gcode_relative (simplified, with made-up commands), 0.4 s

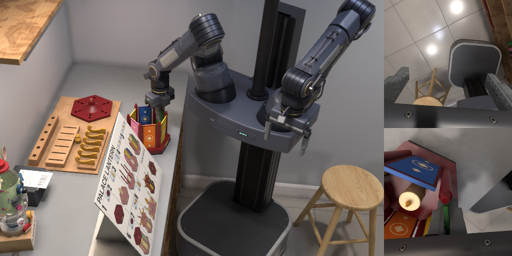R 255 -271 98, 0 1 -100, -97 23 0, 4. L 344 285 310, 0 0 -100, 0 -100 0, 110. Base. Camera 1508 696 1292, -66 -43 -62, -58 82 5

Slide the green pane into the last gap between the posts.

T1 G91 G1 X-0.2 Y-0.2 Z-7.8 A0.0 B0.0 C0.0 S0.2
